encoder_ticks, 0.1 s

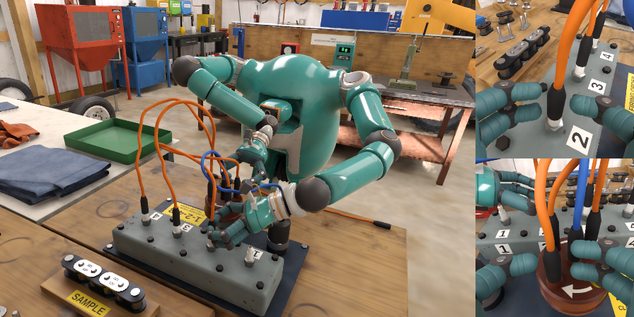R joints 108 27 -101 113 -153 92 33, 523 31 158, 92 2 -38, 1 -100 -2, 29, tips 0 -24 130, 12 22 130, -12 22 130. L joints 76 40 -58 55 -51 43 -155, 691 53 136, 38 -82 -43, -91 -42 -1, 24, tips 0 22 129, 12 -19 130, -12 -19 131. Torso joints 478. Base. Camera 1149 331 576, -81 -38 -44, -45 89 4
3275,2354,899,3337,303,3096,2426,29,0,-24,130,12,22,130,-12,22,130,2909,2506,1394,2671,1469,2533,288,24,0,22,129,12,-19,130,-12,-19,131,478,0,0,2048

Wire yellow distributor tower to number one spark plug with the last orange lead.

3271,2352,897,3334,302,3093,2426,28,0,-23,130,12,22,130,-12,22,130,2906,2502,1394,2665,1470,2535,284,28,0,24,130,12,-22,131,-12,-22,131,478,0,0,2048
